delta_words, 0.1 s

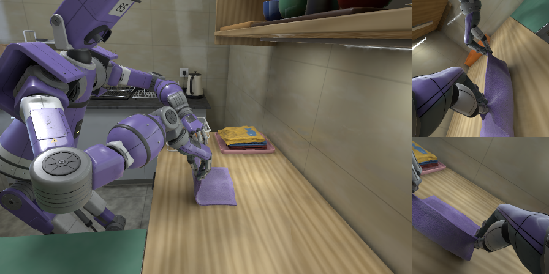R -10 406 672, 0 99 10, 99 -1 14, 0, tips 15 43 125, 22 53 126, 3 48 125, -12 47 122. L -14 411 875, 34 93 -9, -41 24 88, 0, tips 17 -38 125, 22 -52 126, 8 -52 126, -13 -47 122. Base. Camera 528, 1 38 92, 100 -4 0

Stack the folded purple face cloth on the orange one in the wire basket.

R right 21 down 5 away 1 tipnear 1 cw 1 tipleft 3 open 1t506541475i496473486m502489494r500500500 L right 19 down 5 away 1 tipnear 1 cw 2 tipleft 3t504456474i496528486m496513492r500500500 B500500500
